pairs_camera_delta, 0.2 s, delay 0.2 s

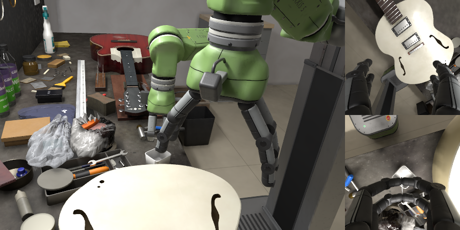R -39 67 782, -9 91 41, -2 41 -91, 0, tips 18 -8 130, 18 5 131, -18 6 131, -18 -7 130. L 60 52 398, -6 89 44, -91 -24 35, 126, tips 18 74 147, 18 -74 147, -18 -74 147, -18 74 147. Camera 486, 6 -89 -44

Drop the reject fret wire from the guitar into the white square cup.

R: position x=+0 y=+34 z=+10 rotation rx=-0.2 ry=-0.1 rz=+0.1 thumb thumb_x=+0 thumb_y=+1 thumb_z=-1 index index_x=+0 index_y=-2 index_z=-1 middle middle_x=+0 middle_y=-4 middle_z=-1 ring ring_x=+0 ring_y=+2 ring_z=-2 | L: position x=+0 y=+0 z=+0
